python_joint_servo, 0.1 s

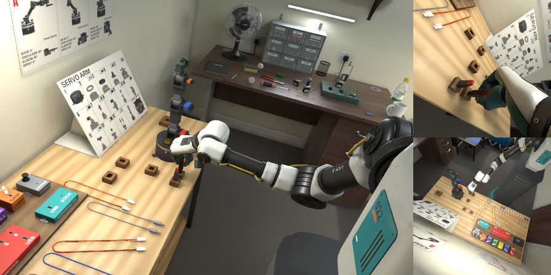R joints 8 34 87 17 -55 -6, 488 -505 69, 2 -34 -94, 100 4 1, 3, tips 15 33 124, 16 56 126, 6 44 65, -10 41 57, -21 41 51. Torso joints 351. Base. Camera 263 329 758, 15 -82 -55, -94 -29 17
arm.servo_j([0.145, 0.601, 1.525, 0.302, -0.967, -0.098])
arm.gripper.move(0.003)
arm.move_thumb(0.015, 0.033, 0.124)
arm.move_index(0.016, 0.056, 0.126)
arm.move_middle(0.006, 0.044, 0.065)
arm.move_ring(-0.010, 0.041, 0.057)
arm.move_little(-0.021, 0.041, 0.051)
torso.move(0.351)
base.move(0.000, 0.000, 0.000)

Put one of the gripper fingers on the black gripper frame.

arm.servo_j([0.159, 0.648, 1.587, 0.341, -1.041, -0.080])
arm.gripper.move(0.000)
arm.move_thumb(0.017, 0.051, 0.118)
arm.move_index(0.019, 0.039, 0.119)
arm.move_middle(0.006, 0.045, 0.063)
arm.move_ring(-0.011, 0.042, 0.056)
arm.move_little(-0.021, 0.040, 0.051)
